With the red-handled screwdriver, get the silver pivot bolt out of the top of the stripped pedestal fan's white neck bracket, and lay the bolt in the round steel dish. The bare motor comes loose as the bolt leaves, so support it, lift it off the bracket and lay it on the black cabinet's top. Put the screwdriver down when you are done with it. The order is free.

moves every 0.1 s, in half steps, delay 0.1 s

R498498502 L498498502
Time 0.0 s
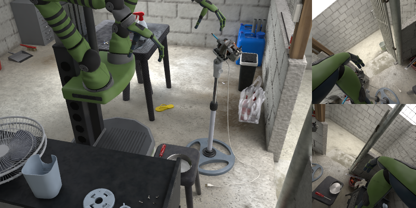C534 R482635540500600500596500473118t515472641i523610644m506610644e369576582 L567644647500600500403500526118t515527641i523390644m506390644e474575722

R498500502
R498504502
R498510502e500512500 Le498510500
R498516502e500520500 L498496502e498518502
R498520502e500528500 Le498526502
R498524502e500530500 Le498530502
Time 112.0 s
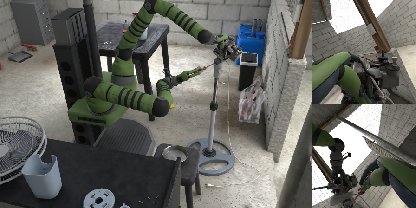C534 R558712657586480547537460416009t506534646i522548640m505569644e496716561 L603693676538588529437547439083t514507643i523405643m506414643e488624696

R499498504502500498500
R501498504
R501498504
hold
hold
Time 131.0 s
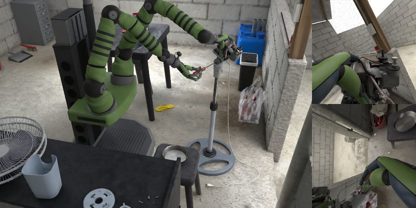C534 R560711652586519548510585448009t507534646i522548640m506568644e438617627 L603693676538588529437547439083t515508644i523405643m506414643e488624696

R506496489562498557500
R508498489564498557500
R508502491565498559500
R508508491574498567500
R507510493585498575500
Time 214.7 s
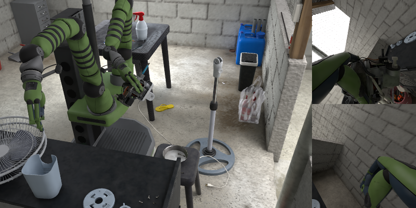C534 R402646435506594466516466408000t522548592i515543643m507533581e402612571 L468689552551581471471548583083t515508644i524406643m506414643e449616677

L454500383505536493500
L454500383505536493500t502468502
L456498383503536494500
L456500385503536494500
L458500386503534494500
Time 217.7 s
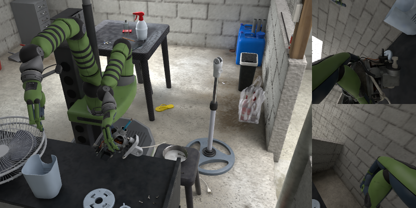C534 R402646435506594466516466407000t522548592i515543643m507533581e402612571 L452714485542580457512542590083t515507643i524405644m506414643e447663626

L504514476
L507512479
L507510479
L507510479
L507512481
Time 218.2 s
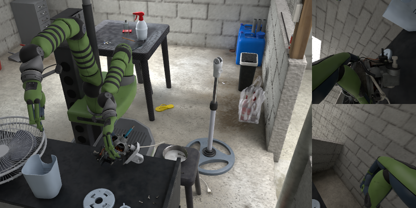C534 R402646435506594466516466407000t522548592i515543643m507533581e402612571 L454719479542580457512542590083t516508644i524406643m506414643e446674621

L504512487
L504512490
L501510496
L498510500
L498506502
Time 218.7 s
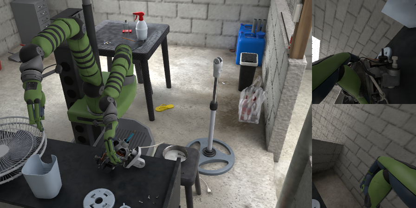C534 R402646435506594466516466407000t522548592i515543643m507533581e402612571 L455722477542580457512542590083t515508644i524406643m506414643e445680619

L498504502
L498500502498500500500
hold
hold
hold
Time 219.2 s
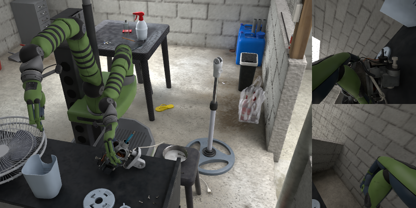C534 R402646435506594466516466407000t522548592i515543643m507533581e402612571 L454723477543579457513542590083t515508643i524406643m506414643e445680619

L500504502t501481503i499508501m500512497
Lt500497501i500501500m500502500
Lt500499499i500501500m500501500
L500500500t502490502i499505501m500503499
Lt502488505i499506502m500503499
L500500500498500500500t502491502i499503502m500501500
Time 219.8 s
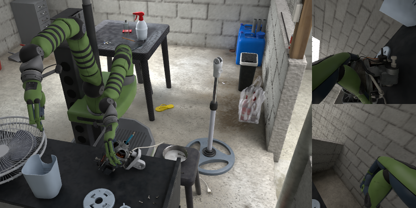C534 R401646435506594466516466407000t522548592i515543643m507533581e402612571 L455723477543580457513542590097t513516645i524400642m506409643e445681619

Lt501506498i500496501m500490500
Lt501514497i499489500m500479500
L499498504t501512497i499486500m500481500
Lt501507497i499489500m500490500
Lt500504499i499494500
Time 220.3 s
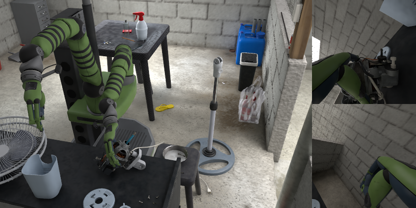C534 R401646435506594466516466407000t522548592i515543643m507533581e402612571 L454724477543579457513542590118t515525642i524387643m506390643e444681619

Li499499500
Li499502500
Li499504501
Li499504501
Li499504501
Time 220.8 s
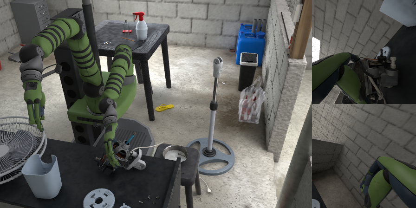C534 R402646435506594466516466407000t522548592i515543643m507533581e402612571 L454724477543579456513542590118t515528641i523385643m506389644e444681619

Li500504501
Li500504501
Li500504500
Li500504500
hold
Li500502501
hold
Li499501501
hold
hold
hold
hold
hold
Li500502500
hold
hold
hold
Li500501501
Li500500501
hold
hold
hold
hold
Li500503500
hold
hold
hold
hold
Li499501501
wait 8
Li500502500
hold
hold
hold
hold
hold
hold
hold
Li500501501
hold
hold
hold
hold
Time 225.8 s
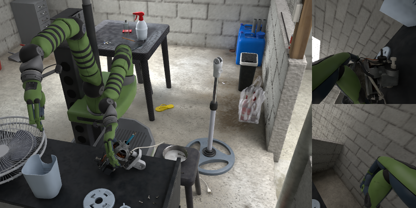C534 R402646435506594466516466407000t522548592i515543643m507533581e402612571 L454723477543579457513542590118t515528641i523389644m506389644e444681619

Li499502500
hold
hold
hold
hold
Li500501501
hold
Li500501501
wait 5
L500496502i500503500
L498492502
L492484501
L488476502i499501500
L482468501i499500500
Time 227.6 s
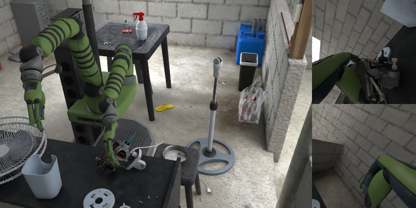C534 R402646435506594466517466407000t522548592i515543643m507533581e402612571 L454722476543579457513542590118t515528641i523392644m506389644e444681619

L480462499i500498500
L476456500
L471450505
L463438514
L456428523
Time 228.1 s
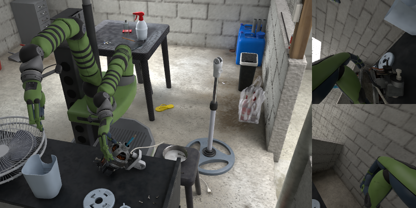C534 R401646435506594466516466407000t522548592i515543643m507533581e402612571 L448712476543579456513543590118t515528641i523389644m506389644e440680619

L453424541
L452428557
L459436576
L466450586e512380565
L476466575
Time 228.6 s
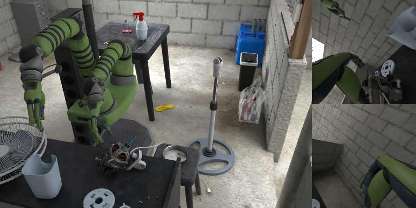C534 R401646435506594466516466407000t522548592i515543643m507533581e402612571 L439697488543579456513543589118t515528641i523389644m506389644e440656629

L483478556
L491488529
L496494513
hold
hold
hold
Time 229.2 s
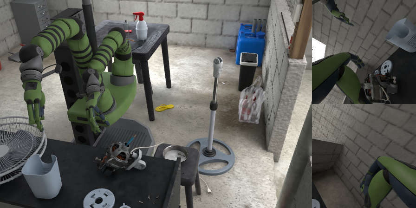C534 R401646435506594466516466407000t522548592i515543643m507533581e402612571 L436695495543579456513543590118t515528641i523389644m506389644e441648635

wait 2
Rt500500501i498503501
Rt500499516i497517504m499500509
Rt497479543i498538505m498508531
Rt495444550i502550502m497546556
Rt494430531i505549498m501572549
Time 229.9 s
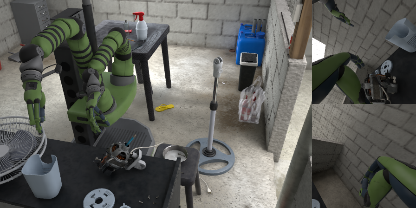C534 R401646435506594466516466407018t519527635i517574648m506547618e402612571 L436695495543579456513543590118t515528641i523389644m506389644e441648635

Rt497451508i502535495m501553525
Rt499476496i504517496m500525504
Rt500491497i502507498m500513500
Ri503503499
hold
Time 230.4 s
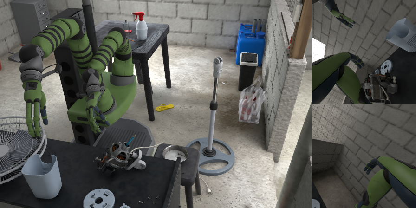C534 R401646435506594466516466407118t515474641i521611643m506608644e402612571 L436695495543579456513543590118t515528641i523389644m506389644e441648635

Ri502500501
Rt500499500
hold
Ri500499500
hold
hold
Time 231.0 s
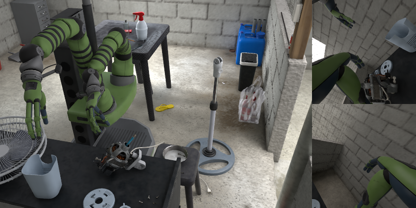C534 R401646435506594466516466407118t515472641i523610644m506610644e402612571 L436695495543579456513543590118t515528641i523389644m506389644e441648635

hold
hold
hold
hold
hold
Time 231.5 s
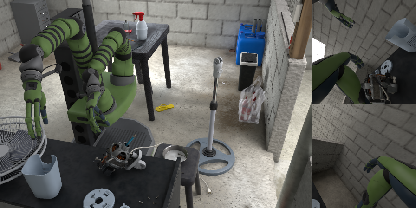C534 R401646435506594466516466407118t515472641i523610644m506610644e402612571 L436695495543579456513543590118t515528641i523389644m506389644e441648635

hold
hold
hold
hold
hold
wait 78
done
